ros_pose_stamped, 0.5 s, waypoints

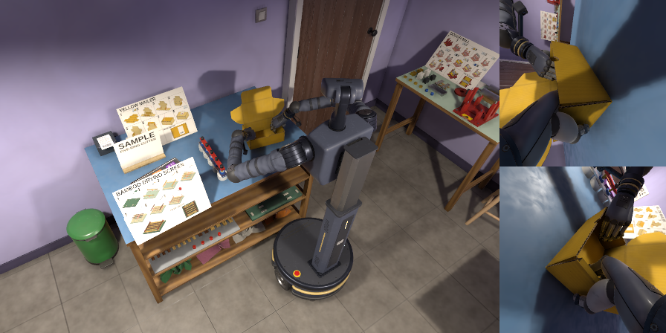R 575 -68 851, 28 -18 -94, 20 97 -12, 17, tips 15 30 125, 21 62 126, 4 60 126, -12 58 122, -28 58 109. L 615 141 847, 63 -8 -77, 12 99 -1, 4, tips 12 -38 124, 19 -56 124, 3 -58 124, -12 -58 121, -28 -58 109. Base. Camera -803 984 2397, 58 -35 -74, -52 -85 0
right_pose: {position: {x: 0.5748, y: -0.0684, z: 0.8505}, orientation: {x: 0.092, y: 0.982, z: -0.075, w: 0.150}}
right_gripper: {position: 0.0167}
right_thumb: {thumb_x: 0.0150, thumb_y: 0.0295, thumb_z: 0.1246}
right_index: {index_x: 0.0211, index_y: 0.0622, index_z: 0.1256}
right_middle: {middle_x: 0.0040, middle_y: 0.0602, middle_z: 0.1258}
right_ring: {ring_x: -0.0124, ring_y: 0.0582, ring_z: 0.1216}
right_little: {little_x: -0.0277, little_y: 0.0583, little_z: 0.1094}
left_pose: {position: {x: 0.6149, y: 0.1409, z: 0.8471}, orientation: {x: 0.056, y: 0.939, z: -0.024, w: 0.337}}
left_gripper: {position: 0.0039}
left_thumb: {thumb_x: 0.0119, thumb_y: -0.0377, thumb_z: 0.1239}
left_index: {index_x: 0.0191, index_y: -0.0556, index_z: 0.1245}
left_middle: {middle_x: 0.0034, middle_y: -0.0577, middle_z: 0.1245}
left_ring: {ring_x: -0.0123, ring_y: -0.0580, ring_z: 0.1214}
left_little: {little_x: -0.0280, little_y: -0.0575, little_z: 0.1093}
base: {forward: 0.0000, left: 0.0000, turn_left: 0.000}

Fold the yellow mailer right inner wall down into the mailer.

right_pose: {position: {x: 0.5760, y: -0.0690, z: 0.8495}, orientation: {x: 0.090, y: 0.982, z: -0.077, w: 0.149}}
right_gripper: {position: 0.0000}
right_thumb: {thumb_x: 0.0192, thumb_y: 0.0662, thumb_z: 0.1083}
right_index: {index_x: 0.0198, index_y: 0.0417, index_z: 0.1187}
right_middle: {middle_x: 0.0040, middle_y: 0.0511, middle_z: 0.1213}
right_ring: {ring_x: -0.0115, ring_y: 0.0528, ring_z: 0.1199}
right_little: {little_x: -0.0277, little_y: 0.0577, little_z: 0.1094}
left_pose: {position: {x: 0.6163, y: 0.1412, z: 0.8434}, orientation: {x: 0.054, y: 0.938, z: -0.021, w: 0.341}}
left_gripper: {position: 0.0000}
left_thumb: {thumb_x: 0.0182, thumb_y: -0.0718, thumb_z: 0.1061}
left_index: {index_x: 0.0195, index_y: -0.0405, index_z: 0.1182}
left_middle: {middle_x: 0.0036, middle_y: -0.0545, middle_z: 0.1233}
left_ring: {ring_x: -0.0117, ring_y: -0.0531, ring_z: 0.1195}
left_little: {little_x: -0.0277, little_y: -0.0550, little_z: 0.1086}
